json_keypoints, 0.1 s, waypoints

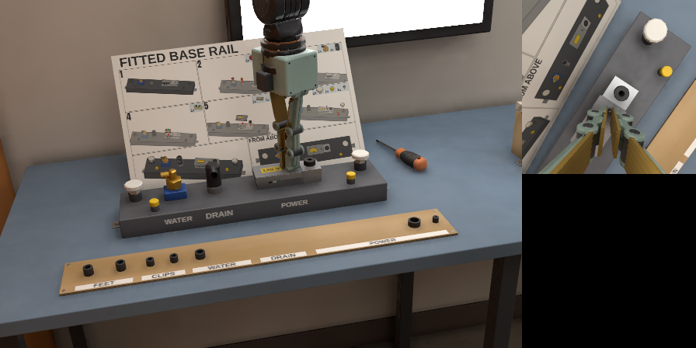R 373 -810 100, -1 0 -100, -43 90 0, 7. Base. Camera 604 395 677, -12 -89 -45, -98 17 -6
{"arm": {"points": [373.7, -809.8, 219.7, 378.8, -822.3, 99.7, 367.1, -797.7, 99.8]}, "base": [0.0, 0.0, 0.000]}

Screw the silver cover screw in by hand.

{"arm": {"points": [372.9, -813.9, 220.8, 372.2, -824.6, 100.8, 373.2, -804.3, 100.7]}, "base": [0.3, 0.0, 0.000]}
